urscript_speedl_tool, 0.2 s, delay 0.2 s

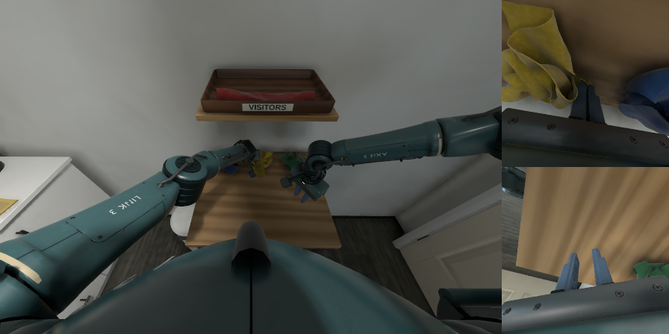R 174 501 315, 0 100 6, -57 -5 82, 23. L -18 579 571, -1 82 58, -100 1 -4, 2. Base. Head 0 48. Camera 596, 0 74 67, 100 0 0

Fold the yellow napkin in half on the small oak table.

speedl(in_tool([0.000, 0.000, 0.000, 0.00, 0.00, 0.00]), a=5) # right
rq_move(203) # right
speedl(in_tool([-0.014, -0.006, -0.027, 0.00, 0.00, 0.00]), a=5) # left
rq_move(248) # left
set_base([0.000, 0.000, 0.00])
set_head([0.00, 0.00])
